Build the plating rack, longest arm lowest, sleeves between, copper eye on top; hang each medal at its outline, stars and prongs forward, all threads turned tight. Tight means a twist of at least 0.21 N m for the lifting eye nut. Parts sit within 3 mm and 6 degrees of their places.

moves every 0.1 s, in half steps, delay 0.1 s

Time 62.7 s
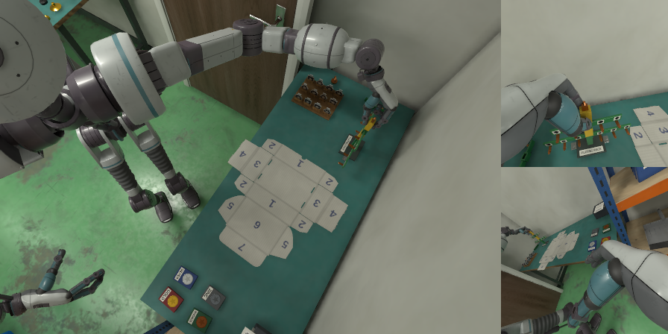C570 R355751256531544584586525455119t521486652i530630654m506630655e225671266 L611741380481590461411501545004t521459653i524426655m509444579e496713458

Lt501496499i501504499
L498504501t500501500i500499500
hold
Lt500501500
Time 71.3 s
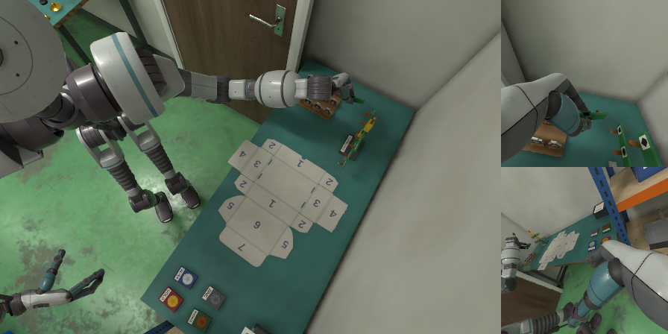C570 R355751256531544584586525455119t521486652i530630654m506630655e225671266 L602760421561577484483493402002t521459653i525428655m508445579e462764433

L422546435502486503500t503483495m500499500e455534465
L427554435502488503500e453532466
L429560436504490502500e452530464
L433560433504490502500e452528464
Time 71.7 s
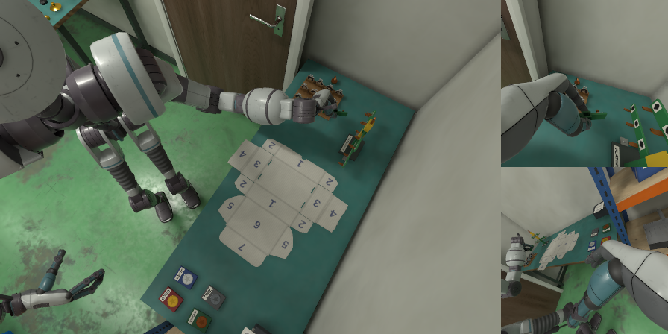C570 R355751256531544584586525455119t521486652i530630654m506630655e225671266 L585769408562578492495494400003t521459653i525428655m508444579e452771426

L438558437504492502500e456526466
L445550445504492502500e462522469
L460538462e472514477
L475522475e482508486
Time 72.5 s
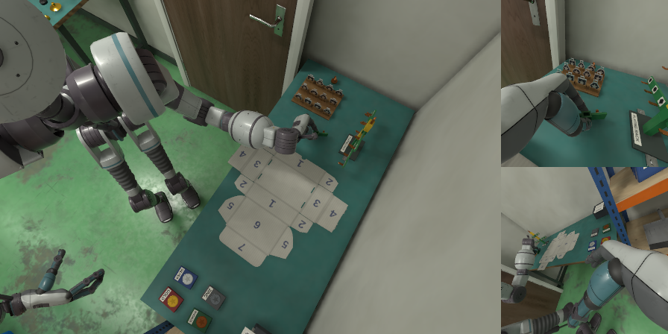C570 R355751256531544584586525455119t521486652i530630654m506630655e225671266 L568783393561579500503497400003t521459653i525428655m508444579e440778417

hold
hold
L500508500
L500514500
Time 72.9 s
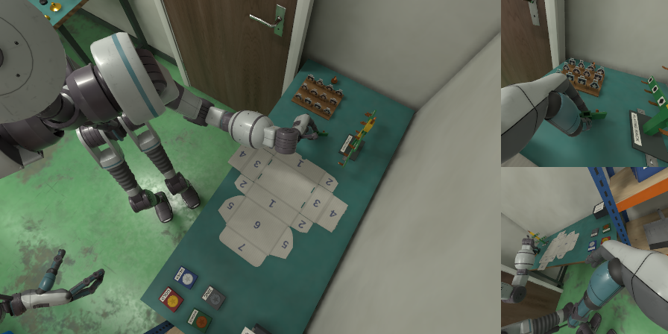C570 R355751256531544584586525455119t521486652i530630654m506630655e225671266 L568784393561579500503497400003t522459653i525428655m508444579e440778417

L500520500
L501522502
L501522502
L500516500t502487496i501513496
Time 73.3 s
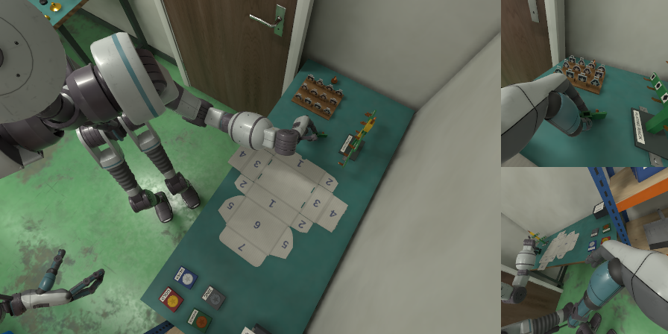C570 R355751256531544584586525455119t521486652i530630654m506630655e225671266 L569787393561579500503497400003t522459653i525428655m508444579e439778416

L498508501t501496499i500504499
Lt500501500i501500500
Li501499500
Li500499500
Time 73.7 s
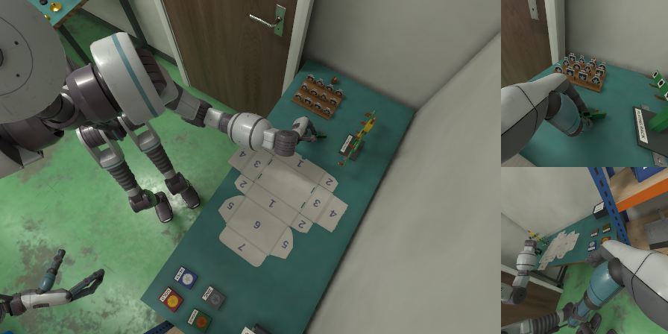C570 R355751256531544584586525455119t521486652i530630654m506630655e225671266 L568789393561579500503497400005t522461653i525427655m508444579e438778416

Lt500501500
Lt500503500i499497500
Lt500507500i499492499m500501503
Lt500509500i498489499m500502505
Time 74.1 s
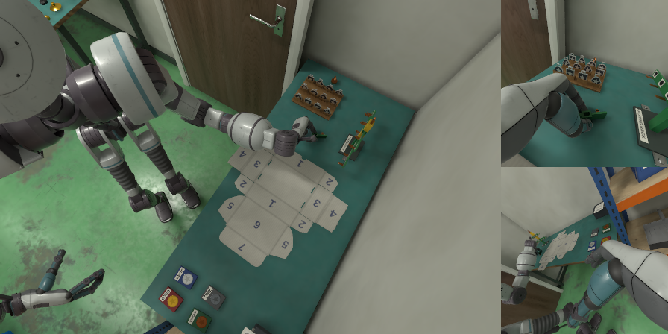C570 R355751256531544584586525455119t521486652i530630654m506630655e225671266 L568790393561579500503497400007t522462653i525425655m508444579e438778416

Lt500505500i499492500m500501509
Lt500501500i499497500m500501509
Lm500500503
Lm500500503
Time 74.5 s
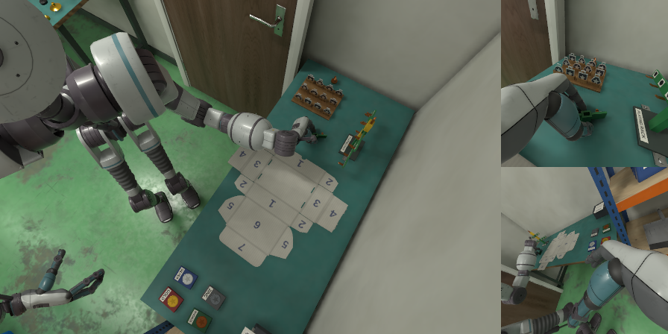C570 R355751256531544584586525455119t521486652i530630654m506630655e225671266 L568790393561579500503497400018t522469653i523416655m508446588e438778416

Lm500500503
Li499500500m500500503
Lm500499503
hold
L500500500
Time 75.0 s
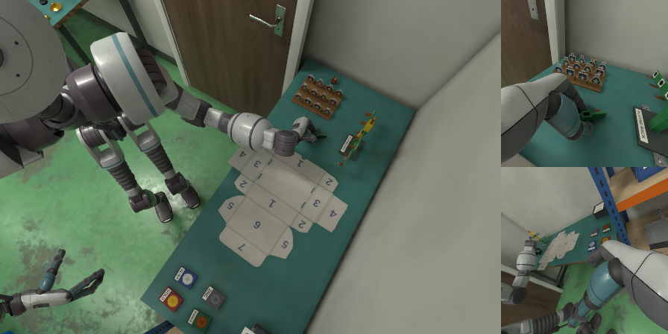C570 R355751256531544584586525455119t521486652i530630654m506630655e225671266 L568790393561579500503497400017t522468653i523416655m509446592e438778416

L500488500
L502472499500502500500e512496509
L503446493503510501500e520490521
L507428489504520500500e523484533
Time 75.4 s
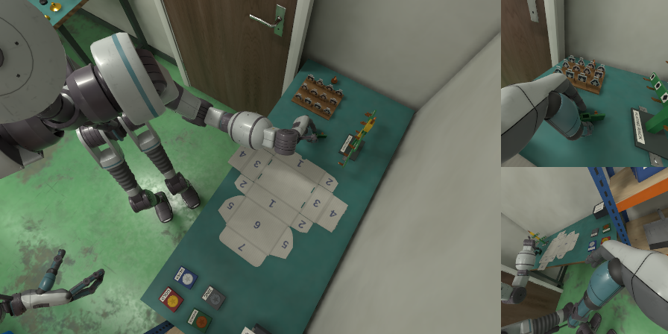C570 R355751256531544584586525455119t521486652i530630654m506630655e225671266 L569786393561579499502497400017t522468653i523415655m509446593e439778416

L512424478509536499500e522472555
L518428468512552500500e521462576
L520432464512560500500e522454585
L521436466512562500500e522450588
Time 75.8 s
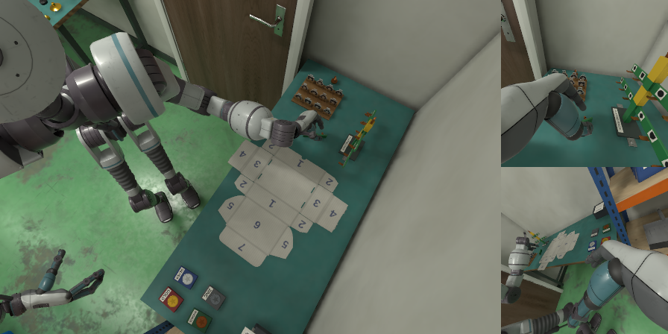C570 R355751256531544584586525455119t521486652i530630654m506630655e225671266 L571770387559580487473504404017t522468653i523415655m509446593e444772427

L519442470512564500500e520442589
L518450472512564500500e516436591
L518458479512562500500e514430590
L518466487512562500500e511422590
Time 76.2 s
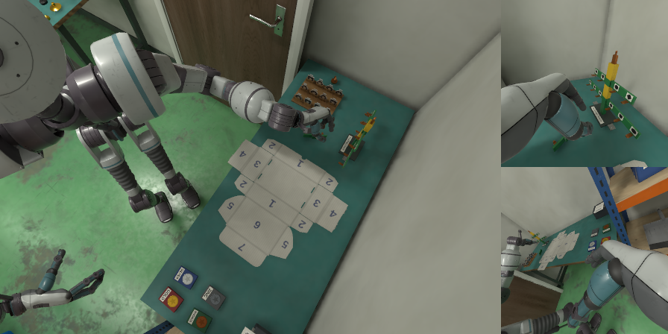C570 R355751256531544584586525455119t521486652i530630654m506630655e225671266 L575759379548582470434512426017t522468653i523415655m509446593e449761445

L515472491511562498500e509414591
L516480495511564498500
L516486499512564500500
L515490502512562500500
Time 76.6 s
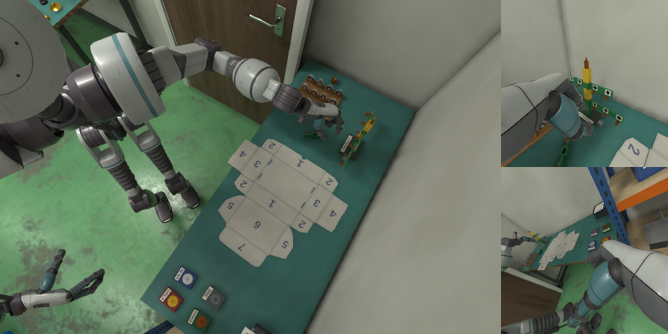C570 R355751256531544584586525455119t521486652i530630654m506630655e225671266 L578754376530587460406518470017t522468653i523415655m509446593e454737468

L513498506510562501500
L512502509510562501500
L512504511509558499500e548348555
L511508514509554499500e552354538
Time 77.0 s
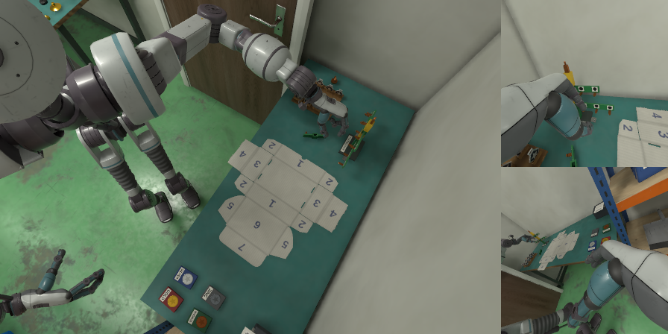C570 R355751256531544584586525455119t521486652i530630654m506630655e225671266 L579754377512590458402518510017t522468653i523415655m509446593e459717479

L511510517509550499500e553370521
L511514517509546499500e544420503
L509518518509544499500e526496489
L508520521507546500500e521536480
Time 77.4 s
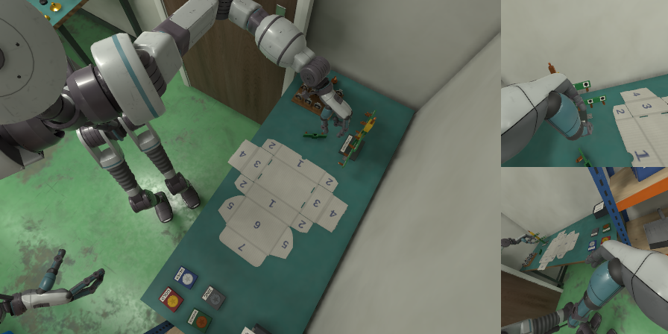C570 R355751256531544584586524455119t521486652i530630654m506630655e225670266 L580756380497593464414516548017t522468653i523415655m509446593e471693483

L504536528511552503500e526544474
L503534531513558502500
L502540537512560500500
L499548540513560502500
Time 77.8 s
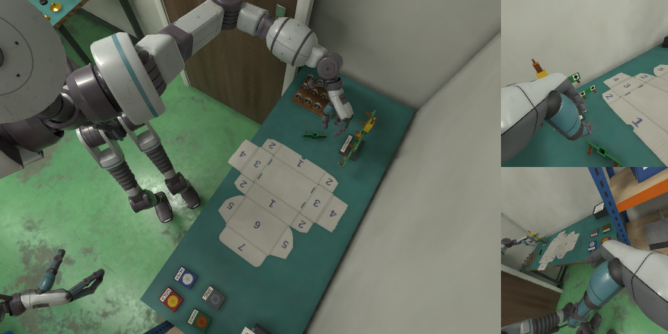C570 R355751256531544584586524455119t521486652i530630654m506630655e225671266 L580763386486595474436511576017t522468653i523415655m509446593e475700479

L499546540514558500500
L499538533512548500500e546494472
L500526523508532502500
L500514514506518501500
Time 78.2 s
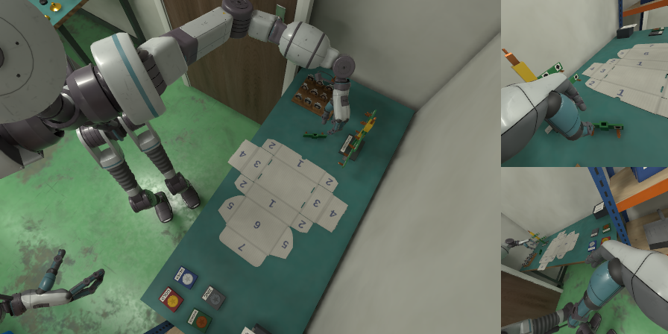C570 R355751256531544584586525455119t521486652i530630654m506630655e225671266 L580772394479597487468506595017t522468653i523415655m509446593e484703472

hold
hold
hold
hold
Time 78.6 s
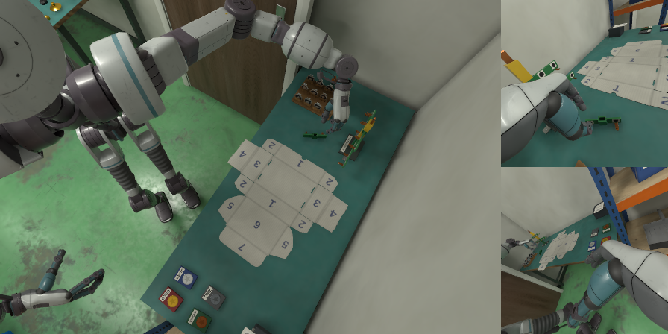C570 R355751256531544584586525455119t521486652i530630654m506630655e225671266 L579773395478597490473504596017t522468653i523415655m509446593e487702471

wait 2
L495506496501506502500
L489516493500512504500
L479528489500522507500
L474538488499530510500
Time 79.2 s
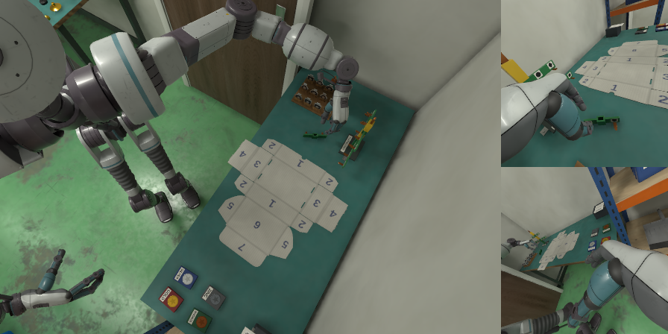C570 R355751256531544584586525455119t521486652i530630654m506630655e225671266 L578774395476597491477503597017t522468653i523415655m509446593e489703469

L475540487499528510500
L480540491501522509500e532496476
L485536495500514504500
L489530497
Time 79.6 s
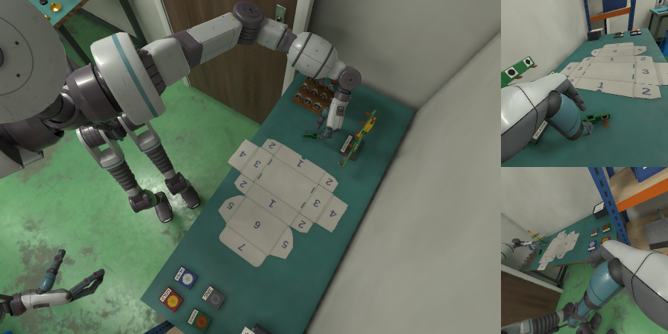C570 R355751256531544584586525455119t521486652i530630654m506630655e225671266 L573782393468595496496503600017t522468653i523415655m509446593e495704464

L493526497
L497520499
L498512501
hold
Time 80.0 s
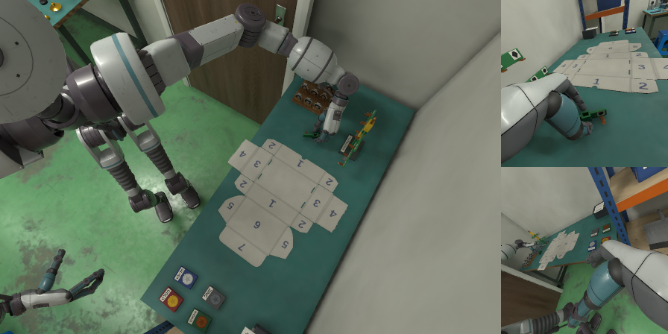C570 R355751256531544584586525455119t521486652i530630654m506630655e225671266 L571788392468595497498503600017t522468653i523415655m509446593e495705463

hold
L500500500t499496500i500503500
Lt500495500i501504500
Lt500495500i501505500
Lt500496500i500505500
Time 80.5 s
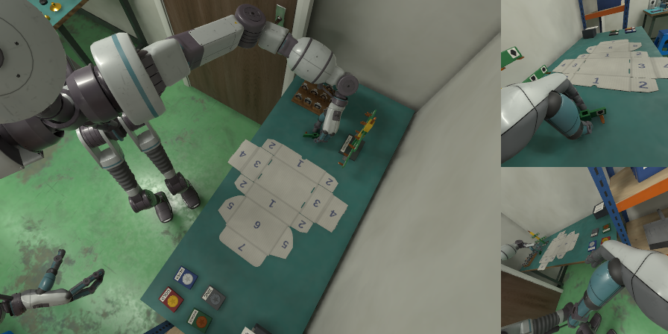C570 R355751256531544584586525455119t521486652i530630654m506630655e225671266 L571789393468595497498503600013t521465653i523418655m509446593e495706463

Lt500496500i500504500
Lt499496500i500504500
Lt500496500i501505500
Lt500496500
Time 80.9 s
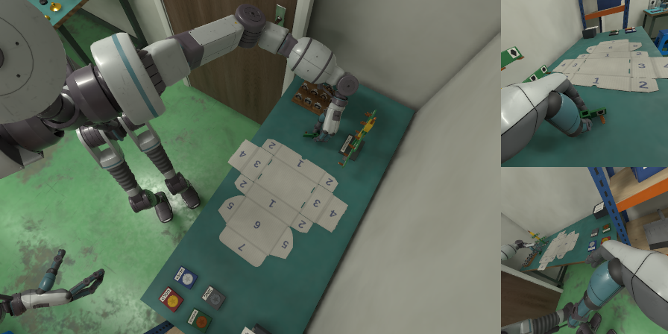C570 R355751256531544584586525455119t521486652i530630654m506630655e225671266 L571789392468595497498503600006t522460653i523423655m509445593e495706463

Lt500499500i500501500
Lt501493498i501506498m500500498
Lt501487496i502513496m500501496
Lt502483494i503517494
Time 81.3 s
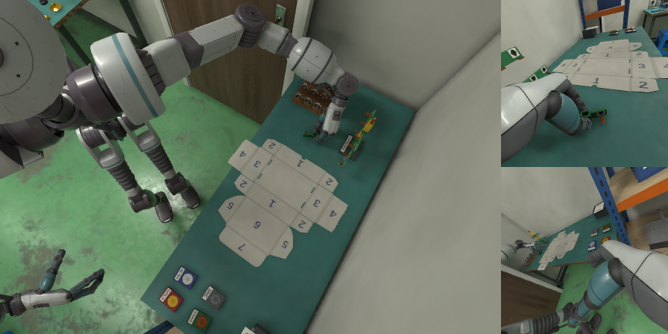C570 R355751256531544584586525455119t521486652i530630654m506630655e225671266 L571789392468595497498503600003t521459653i524425655m509445593e495705463

Lm500500496
Lt502483495i503517494m500500496
Lm500500496
Lm500500496
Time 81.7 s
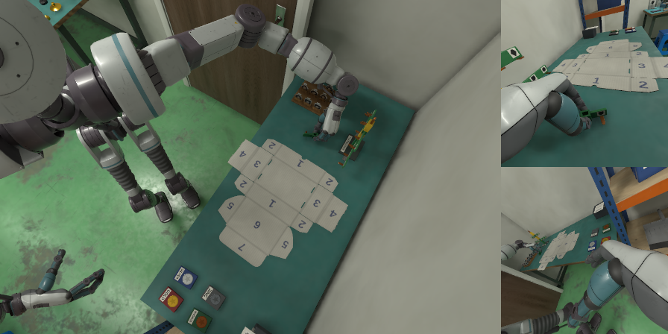C570 R355751256531544584586525455119t521486652i530630654m506630655e225671266 L571789392468595497498503600001t521457653i525426655m509446587e495706463

hold
L500492500m500500496
L500480500
L502460496504498502500m500500496
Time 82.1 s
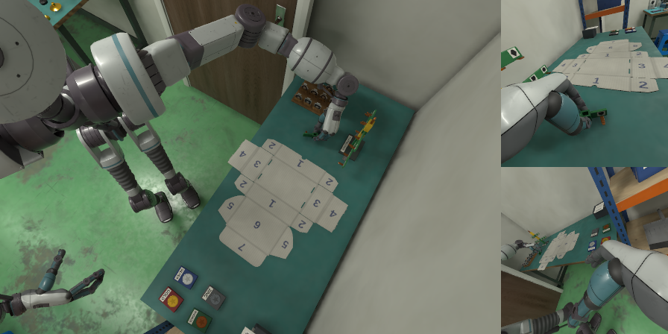C570 R355751256531544584586525455119t521486652i530630654m506630655e225671266 L571788392468595497498503600001t521457653i525426655m509446583e495705463

L505438492508496505500
L512416485516490507500m500499498e519448505
L520404478523484511500e533432496
L522398470526484512500
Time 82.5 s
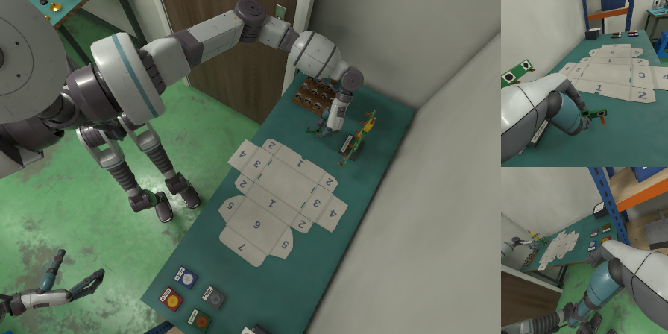C570 R355751256531544584586525455119t521486652i530630654m506630655e225671266 L572776391465594501494497600001t521457653i525426655m509446579e496699464

L522398467523486514500
L520398468517486513500
L520396468515488512500e535462473
L523398472511486510500e530466477
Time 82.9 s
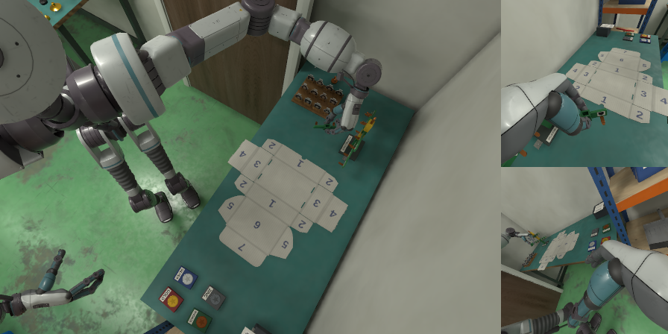C570 R355751256531544584586525455119t521486652i530630654m506630655e225671266 L577754385456589512484480597001t521457653i525426655m509445579e504688461

L526398474506478506500e519476486
L532404487498468501500t503483494m500499500e501492502
L538404497491458494500
L549420510487448487500
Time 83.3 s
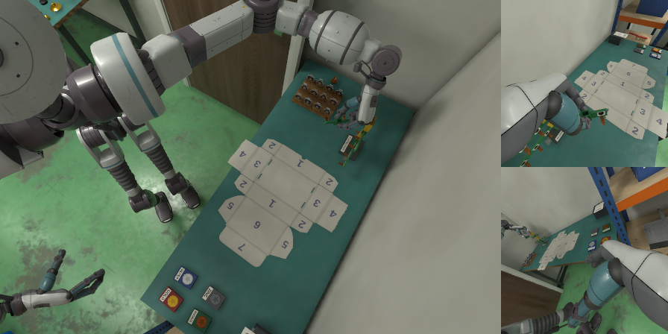C570 R355751256531544584586525455119t521486652i530630654m506630655e225671266 L582732380451587508470475592001t521457653i525426655m509445579e508683458

L556438515487444482500
L568458519489444479500
L578478520492444476500e471510525
L581492520493446478500e477506519
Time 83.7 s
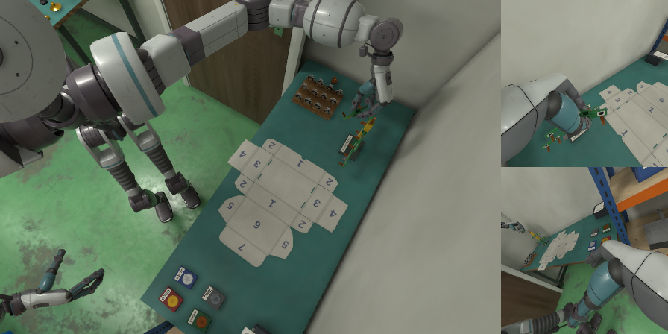C570 R355751256531544584586524455119t521486652i530630654m506630655e225671266 L594719381463591483435487575002t521457653i525426655m509444579e501687464

L574500517495452480500e483500515
L561502514497464483500e489502509
L540508511500476488500e493506504
L522500505499486491500t504483495e495504503
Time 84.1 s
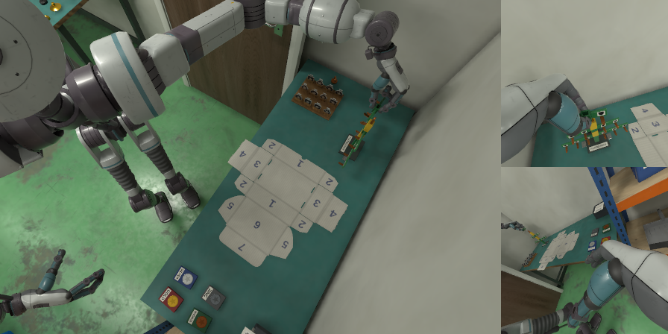C570 R355752256531544584586525455119t521486652i530630654m506630655e225671266 L610718384483594471413499549002t521457653i525426655m509444579e498687466

Le496496505
hold
hold
L502498499
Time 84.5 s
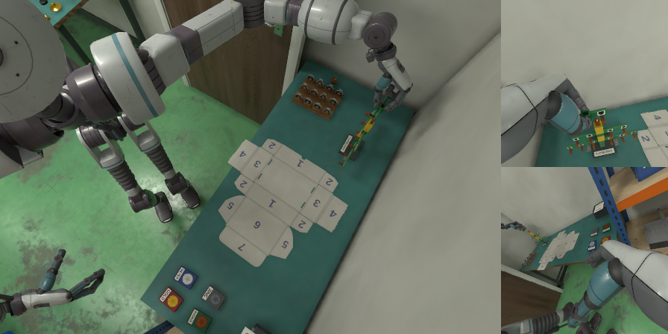C570 R355752256531544584586525455119t521486652i530630654m506630655e225671266 L613718385488594470410502543002t522457653i525426655m509444579e498687467

hold
hold
hold
hold
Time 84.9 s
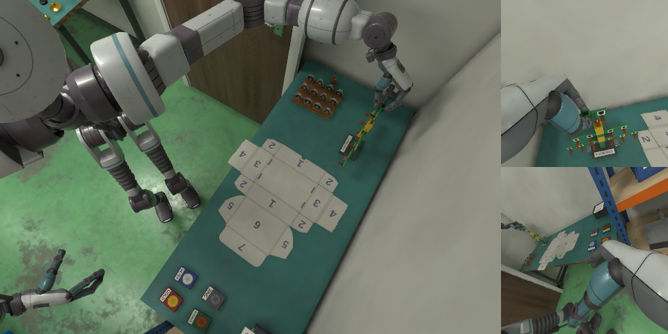C570 R355751256531544584586525455119t521486652i530630654m506630655e225671266 L614718385488594469410503543002t522457653i525426655m509444579e498687467

L494504490
L488508481503500501500
L488510477
L488512477502500499500
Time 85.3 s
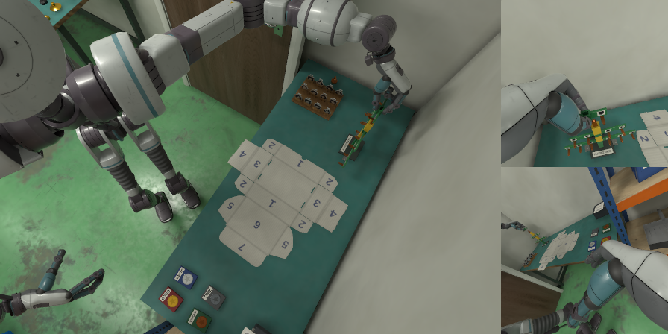C570 R355751256531544584586525455119t521486652i530630654m506630655e225671266 L612719383488595471410502543002t522457653i525426655m509444579e498687467

L492518486502500499500
L497522495
L500522500
L500522500
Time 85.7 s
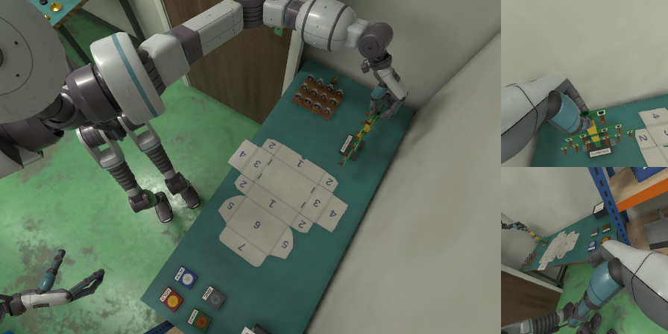C570 R355751256531544584586525455119t521486652i530630654m506630655e225671266 L611723380489595472410502543002t522457653i525426655m509444579e497687467

L500520500
L500514500
L500508500
hold
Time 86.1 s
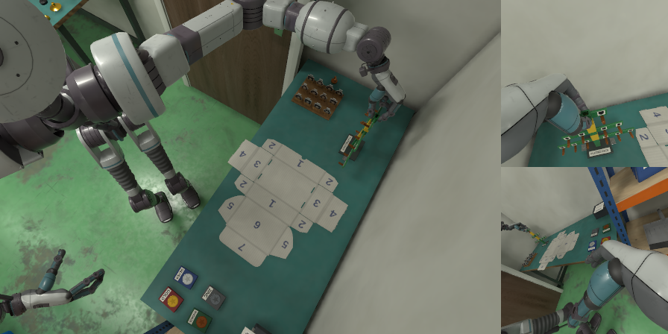C570 R355751256531544584586525455119t521486652i530630654m506630655e225671266 L611727380488595471410502543002t522457653i525426655m509444579e497688467

hold
hold
L498504501
L498510501500498500500
L500516500500496500500
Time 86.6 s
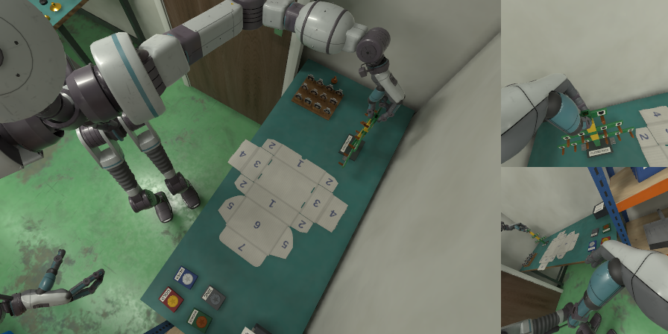C570 R355751256531544584586525455119t521486652i530630654m506630655e225671266 L611728380489595471410502543002t522457653i525426655m509444579e497689467

L500518500500494500500
L500516500
L498514501500496500500t503487496i501513496
L500508500t501496499i500504499
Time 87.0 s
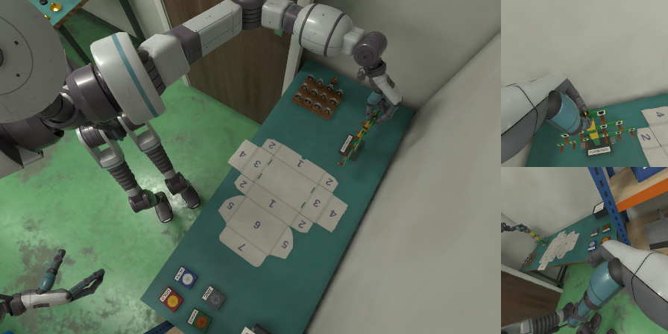C570 R355751256531544584586525455119t521486652i530630654m506630655e225671266 L611731380489595471408502540002t522457653i525426655m509444579e496689468

Lt500501500i500499500
hold
Lt500501500
Lt500501500i500499500
Lt500503500i500497500
Lt500508500i499493500m500501504
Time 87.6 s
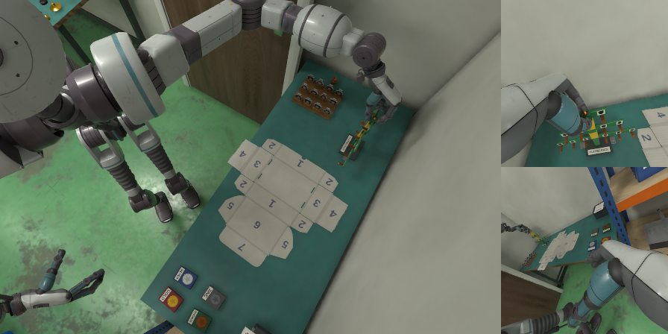C570 R355751256531544584586525455119t521486652i530630654m506630655e225671266 L611732380490595471408502539005t522459653i525423655m509444579e496690468

Lm500502508
Lt500504500i499497500m500502509
Li499500500m500500509
Lm500500503
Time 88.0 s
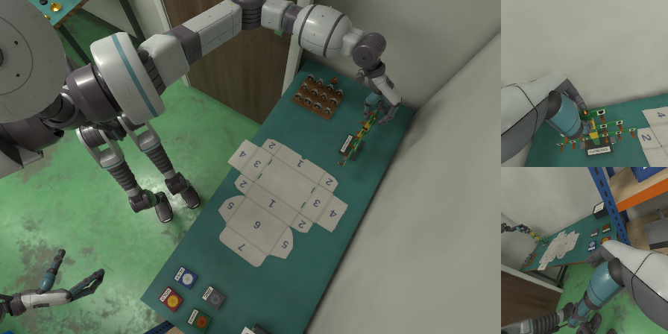C570 R355751256531544584586525455119t521486652i530630654m506630655e225671266 L611732380490595471408502539014t522466653i524417655m509446586e496690468

Lm500500503
Lm500500503
hold
hold
R497510507503498498500 L503492508
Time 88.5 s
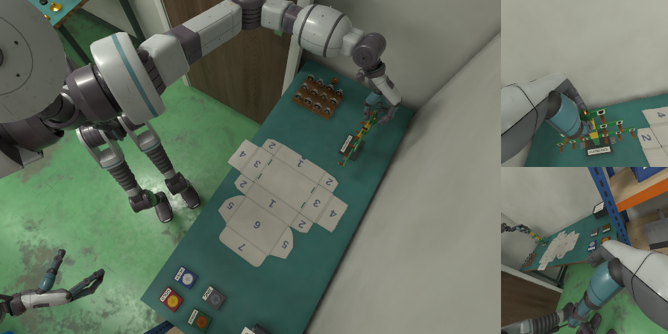C570 R355751256531544584586525455119t521486652i530630654m506630655e225671266 L611732380490595471408502539014t522466653i523418655m509446592e496690468

R493526516507498493500 L506484517e498492504
R486548530515496486500 L510470531
R475568544523492481500 L514458541
R465578557528490478500 L514450541
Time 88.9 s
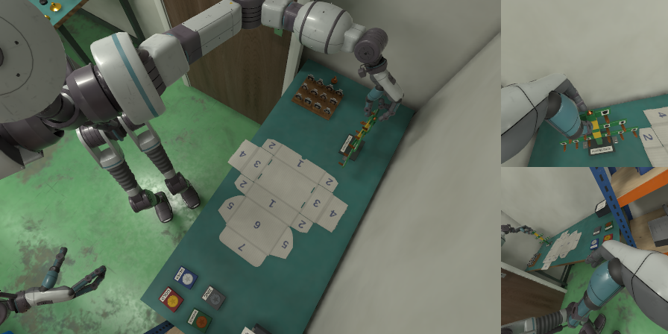C570 R354756260532538587588522458119t521486652i530630654m506630655e226673264 L612728384490595471408502539014t522466653i523418655m509446593e496688468

R459578563530488479500 L511450533
R464558553523490484500 L507464519
R473536540517492489500e510538496 L503482508
R478524533515494493500e503536508 L501490502
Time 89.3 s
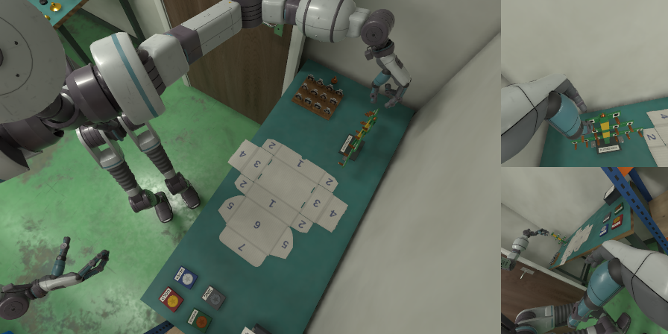C570 R346770272529515594594516469119t521486652i530630654m506630655e230684260 L614719390490595471408502539014t522466653i523418655m509446593e496688468

R480524532513494494500e502538511 L501492502
R478524530512494493500e502536511 L500490500
R477528535515494493500e501540513 L500494500
R474532545517494494500e500544519
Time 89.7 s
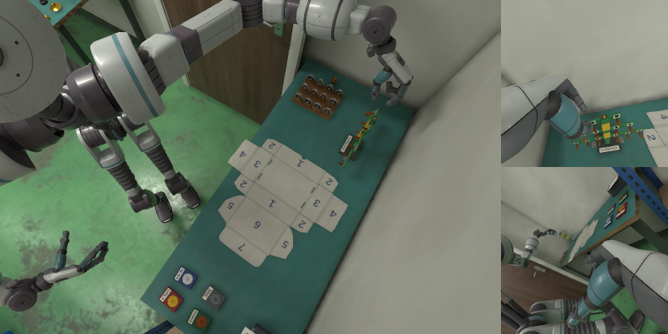C570 R341775279526504597596514474119t521486652i530630654m506630655e230691262 L615716391490595471408502539014t522466653i523418655m509446593e496688468

R474530549517498494500e497544525
R490516541513504499500e488526531
R506504529506510506500e483510534
R516494518501514509500e479496534
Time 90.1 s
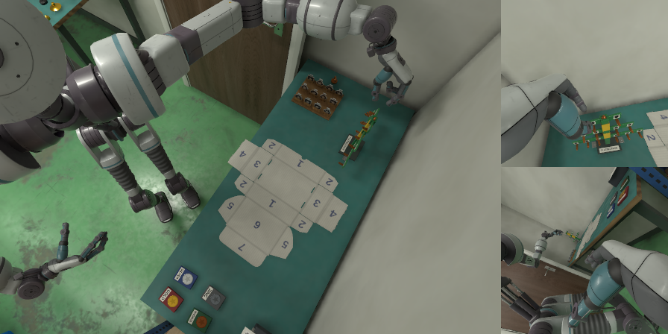C570 R337780288525492596596513476119t521486652i530630654m506630655e229699267 L615716391490595471408502539014t522466653i523418655m509446593e496688468

R521490511499516510500e476486534
R525486503496518512500e477478528 L500500500
R528480499494518513500e480472524
R527480502494518513500e481472523
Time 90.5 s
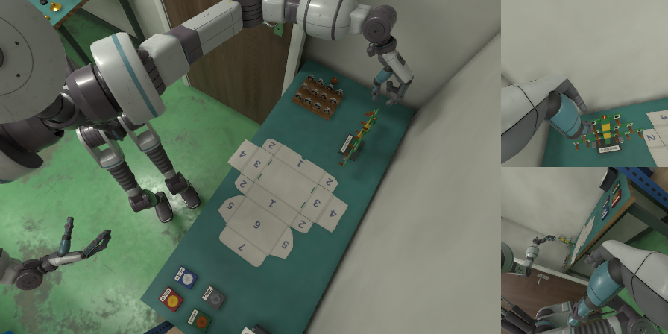C570 R342778290536495593592520466119t521486652i530630654m506630655e225697274 L615716391490595471408502539014t522466653i523418655m509446593e496688468

R526482500495518510500e483476522
R522488501496514509500e486482518
R512492500499508506500e492490510
hold
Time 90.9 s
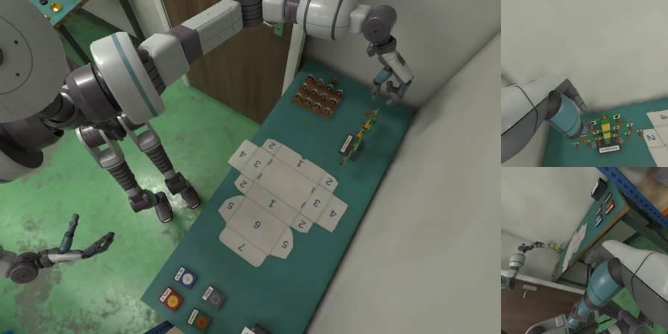C570 R347774290547502588585526455119t521486652i530630654m506630655e221692278 L615716391490595471408502539014t522466653i523418655m509446593e496688468

hold
R500500500
L502500499
L503500493 B499500502
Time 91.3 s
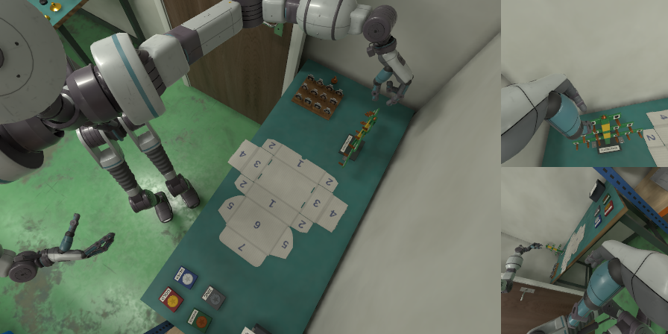C570 R348774290548502588584527453119t521486652i530630654m506630655e221692279 L615716391490595471408502539014t522466653i523418655m509446593e496688468

L506500482500502500500e510490494 B499498504
L511500472500504500500e518488487 B498497508
L513500461500504500500e525490480 B497495511
L518498449500506500500e529490475 B496494514
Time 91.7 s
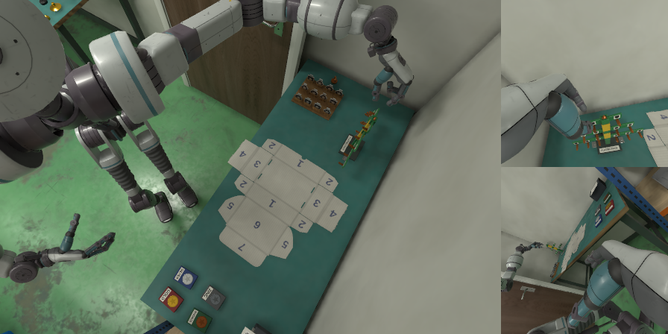C570 R348774290546502589585527455119t521486652i530630654m506630655e221692277 L615716390489595471408502539014t522466653i523418655m509446593e497686468

L521500442500506500500e536484471 B496493516
L523498434499508498500e540484466 B496492518
L526500428499508498500e543478464 B495491520
L527500422500508500500 B494491522
